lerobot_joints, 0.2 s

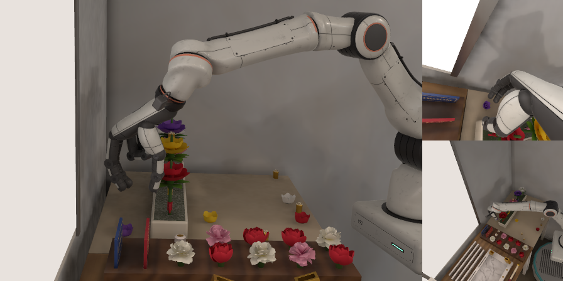R joints -5 34 70 -49 68 39, 785 -22 153, -11 -1 -99, 74 -67 -7, 50, tips 21 31 177, 34 102 178, 9 102 178, -14 57 94, -30 55 85. Torso joints 430. Base. Camera 1029 1158 553, -32 -92 -24, -95 31 5
{"j1.pos": -4.7, "j2.pos": 34.4, "j3.pos": 70.1, "j4.pos": -49.5, "j5.pos": 68.3, "j6.pos": 38.9, "grip.pos": 37, "thumb_x.pos": 21.2, "thumb_y.pos": 30.7, "thumb_z.pos": 176.7, "index_x.pos": 34.0, "index_y.pos": 102.5, "index_z.pos": 177.6, "middle_x.pos": 8.9, "middle_y.pos": 102.2, "middle_z.pos": 178.5, "ring_x.pos": -13.8, "ring_y.pos": 57.3, "ring_z.pos": 93.9, "little_x.pos": -30.3, "little_y.pos": 55.5, "little_z.pos": 84.5, "t1.pos": 429.8, "forward.pos": 0.0, "left.pos": 0.0, "turn_left.pos": 0.0}

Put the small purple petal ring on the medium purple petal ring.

{"j1.pos": -1.7, "j2.pos": 39.4, "j3.pos": 66.6, "j4.pos": -50.5, "j5.pos": 69.2, "j6.pos": 40.9, "grip.pos": 37, "thumb_x.pos": 21.2, "thumb_y.pos": 30.8, "thumb_z.pos": 176.8, "index_x.pos": 34.0, "index_y.pos": 102.9, "index_z.pos": 178.1, "middle_x.pos": 8.8, "middle_y.pos": 102.2, "middle_z.pos": 178.5, "ring_x.pos": -13.8, "ring_y.pos": 57.4, "ring_z.pos": 94.2, "little_x.pos": -29.4, "little_y.pos": 55.2, "little_z.pos": 84.7, "t1.pos": 429.7, "forward.pos": -0.1, "left.pos": 0.0, "turn_left.pos": 0.0}
